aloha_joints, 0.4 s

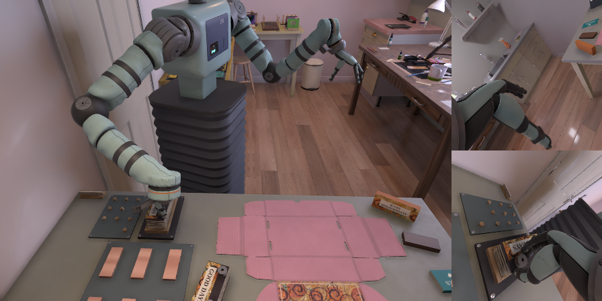R joints -29 62 5 93 127 -123 -105, 99 -511 899, 0 0 -100, -73 68 0, 30, tips 10 18 104, 20 61 105, 5 61 105. L joints 37 3 3 104 45 -129 53, 525 184 1116, 0 0 -100, -100 0 0, 81, tips 13 10 103, 18 -89 104, 3 -90 105. Torso joints 400. Base. Camera 525 -971 1519, -34 75 -57, 92 40 -3
[0.646, 0.045, 0.058, 1.822, 0.791, -2.246, 0.924, 1.00, 0.013, 0.010, 0.103, 0.018, -0.089, 0.104, 0.003, -0.090, 0.105, -0.505, 1.075, 0.090, 1.627, 2.213, -2.153, -1.837, 0.38, 0.010, 0.018, 0.104, 0.020, 0.061, 0.105, 0.005, 0.061, 0.105, 0.400, 0.000, 0.000, 0.000]

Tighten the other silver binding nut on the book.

[0.646, 0.045, 0.058, 1.822, 0.791, -2.246, 0.924, 1.00, 0.013, 0.010, 0.103, 0.018, -0.089, 0.104, 0.003, -0.090, 0.105, -0.511, 1.085, 0.094, 1.636, 2.223, -2.153, -1.833, 0.40, 0.012, 0.017, 0.105, 0.020, 0.062, 0.106, 0.005, 0.062, 0.105, 0.400, 0.000, 0.000, 0.000]
